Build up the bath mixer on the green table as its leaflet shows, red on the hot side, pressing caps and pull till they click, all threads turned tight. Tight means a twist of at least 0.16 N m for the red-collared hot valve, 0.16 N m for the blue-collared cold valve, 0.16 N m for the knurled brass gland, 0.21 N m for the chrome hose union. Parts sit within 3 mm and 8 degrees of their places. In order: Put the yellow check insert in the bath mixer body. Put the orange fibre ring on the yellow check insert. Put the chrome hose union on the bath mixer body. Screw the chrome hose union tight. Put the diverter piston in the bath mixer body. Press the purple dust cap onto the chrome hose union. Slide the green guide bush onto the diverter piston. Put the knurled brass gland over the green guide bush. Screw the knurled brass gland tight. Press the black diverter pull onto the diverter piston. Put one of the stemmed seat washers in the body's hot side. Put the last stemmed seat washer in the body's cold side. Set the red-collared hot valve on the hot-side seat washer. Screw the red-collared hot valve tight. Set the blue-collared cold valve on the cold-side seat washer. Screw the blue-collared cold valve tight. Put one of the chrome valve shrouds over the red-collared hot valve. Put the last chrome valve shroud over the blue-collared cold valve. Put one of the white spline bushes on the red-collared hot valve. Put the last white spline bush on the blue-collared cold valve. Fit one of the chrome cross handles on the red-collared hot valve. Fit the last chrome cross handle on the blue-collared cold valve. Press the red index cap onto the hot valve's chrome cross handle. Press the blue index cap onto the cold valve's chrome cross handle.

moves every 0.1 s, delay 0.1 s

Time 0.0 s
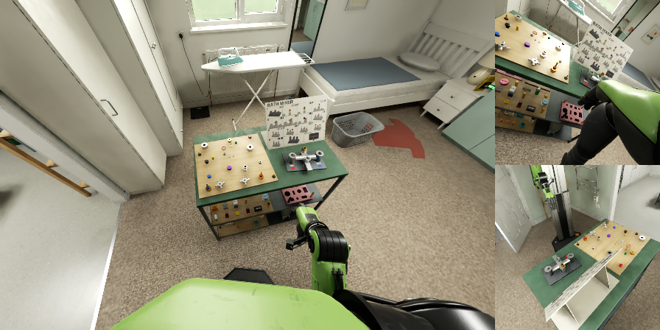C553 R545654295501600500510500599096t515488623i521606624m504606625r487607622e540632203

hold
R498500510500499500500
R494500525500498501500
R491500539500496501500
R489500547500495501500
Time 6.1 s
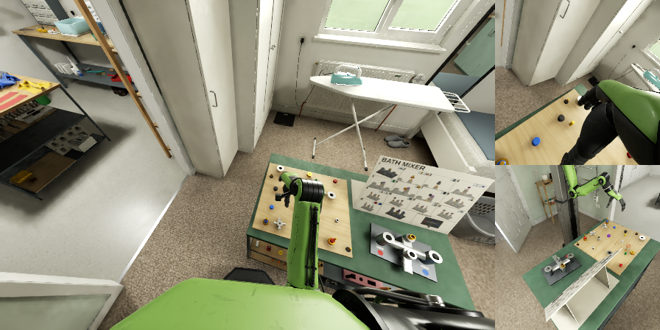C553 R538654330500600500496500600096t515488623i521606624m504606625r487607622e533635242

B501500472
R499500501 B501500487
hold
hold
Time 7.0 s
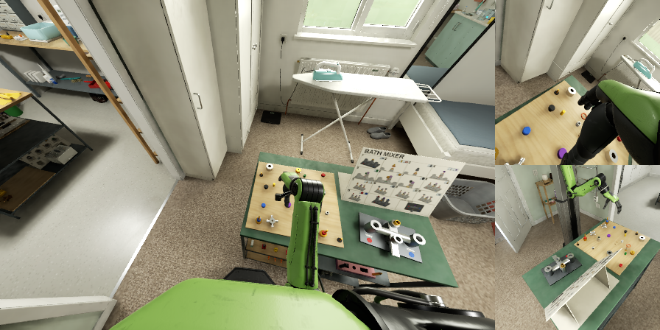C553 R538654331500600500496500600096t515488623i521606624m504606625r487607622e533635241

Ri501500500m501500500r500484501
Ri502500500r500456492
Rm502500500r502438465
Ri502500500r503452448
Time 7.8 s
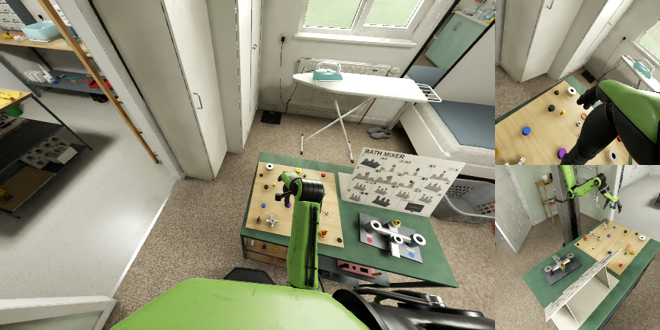C553 R538654331500600500496500600096t515488623i524605624m506606625r490540570e533635241

R500510510t500511501i500486501m500489500r500501497
R500522521t500511501i500486501m500488500
R499533531t500513501i500489500m500488500
R499538536t500512500i500490500m500488500
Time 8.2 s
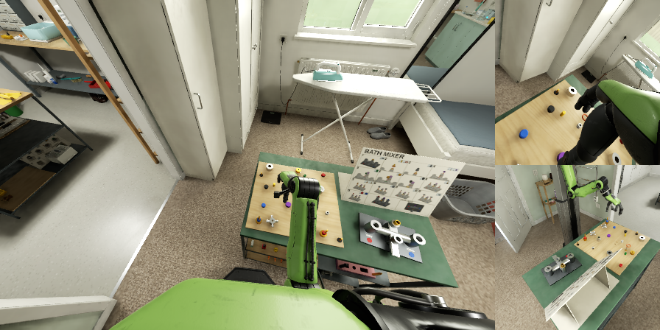C553 R538660336500600500496500600080t515498624i524592626m506596625r490540566e534635243

R499539538t500513500i500489500m500488500
R500539538501501500500t500512500i500489500m500488500
R500540537t500511500i500489500m500488500
R499540537t500510500i500488500m500488500
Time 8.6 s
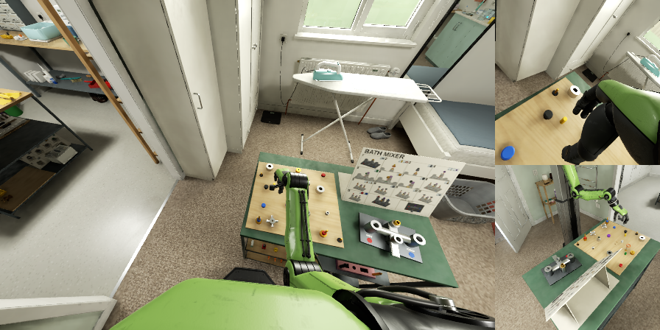C553 R538676352500600499497501600052t515513625i524579626m506581625r490540566e536633254

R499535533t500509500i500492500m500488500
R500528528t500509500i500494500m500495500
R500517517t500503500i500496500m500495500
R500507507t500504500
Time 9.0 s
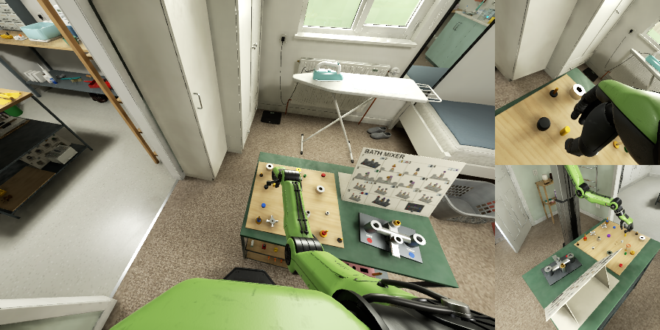C553 R538689364500600500497500600030t515524625i524569626m506569625r490540566e538628267

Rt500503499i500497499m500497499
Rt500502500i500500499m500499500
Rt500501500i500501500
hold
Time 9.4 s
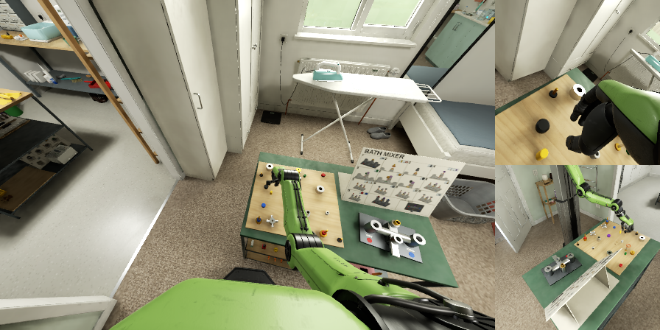C553 R538690365500600500497500600025t515527624i524566625m506567625r490540566e538627270

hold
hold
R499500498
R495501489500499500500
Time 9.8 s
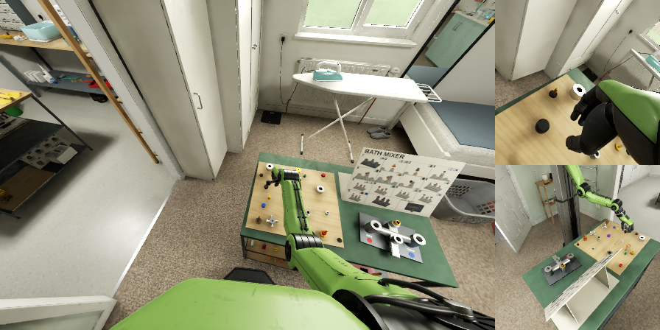C553 R538690365500600500497500600025t515527624i524567626m506567625r490540566e538627269

R490502478500498500500
R486503468500497500500
R484503465500496500500
R485503469500496500500
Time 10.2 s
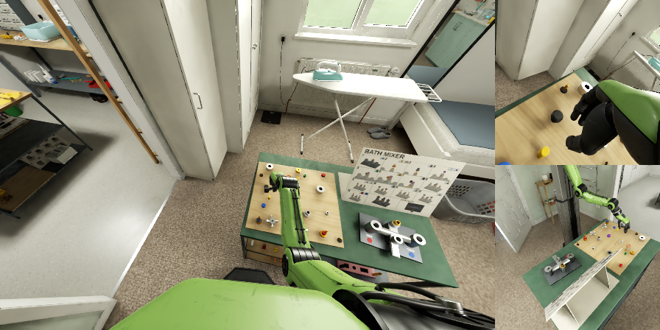C553 R533691355500600500494500600025t515527624i524567626m506567625r490540566e536631261

R489503476500497500500
R494502487
hold
hold
